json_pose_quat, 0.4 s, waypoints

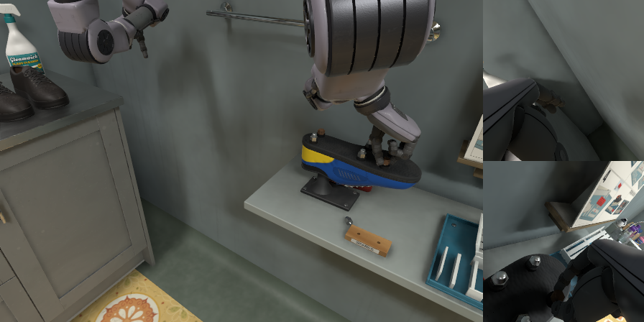R 113 -438 951, 0 0 -100, 11 -99 0, 2, tips 14 34 124, 21 58 125, 5 44 71, -11 40 63, -27 38 57. L 475 382 1038, 10 3 -99, -43 -90 -7, 96, tips 15 12 123, 26 -105 124, 5 -106 125, -16 -106 122, -40 -102 103. Base. Camera -521 -309 1320, 80 25 -54, 29 -96 -1
{"right": {"position": [0.113, -0.438, 0.951], "rotation": [0.001, -0.998, -0.055, -0.002], "gripper": 0.002, "thumb": [0.014, 0.034, 0.124], "index": [0.021, 0.058, 0.125], "middle": [0.005, 0.044, 0.071], "ring": [-0.011, 0.040, 0.063], "little": [-0.027, 0.038, 0.057]}, "left": {"position": [0.475, 0.382, 1.038], "rotation": [0.028, -0.973, 0.223, -0.045], "gripper": 0.096, "thumb": [0.015, 0.012, 0.123], "index": [0.026, -0.105, 0.124], "middle": [0.005, -0.106, 0.125], "ring": [-0.016, -0.106, 0.122], "little": [-0.040, -0.102, 0.103]}, "base": [0.000, 0.000, 0.000]}

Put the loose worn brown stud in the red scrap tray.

{"right": {"position": [0.113, -0.439, 0.953], "rotation": [0.000, -0.989, -0.148, -0.001], "gripper": 0.000, "thumb": [0.017, 0.051, 0.119], "index": [0.020, 0.042, 0.118], "middle": [0.005, 0.044, 0.067], "ring": [-0.011, 0.040, 0.059], "little": [-0.027, 0.038, 0.054]}}
